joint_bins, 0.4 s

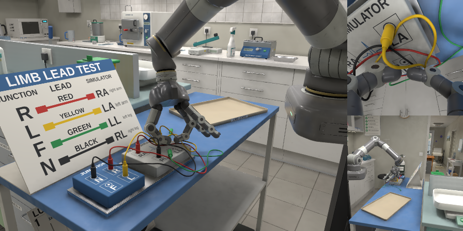R joints -59 57 -69 118 42 94 71, 476 123 64, -19 29 -94, -84 -55 0, 6, tips 0 -17 158, 30 124 158, 0 12 160, -30 123 158. Torso joints 790. Base. Camera 299 857 409, 22 -92 -33, -97 -24 1

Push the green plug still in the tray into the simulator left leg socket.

128 128 128 128 128 128 128 0 128 133 128 128 128 128 128 122 128 128 128 128 128 128 128 128
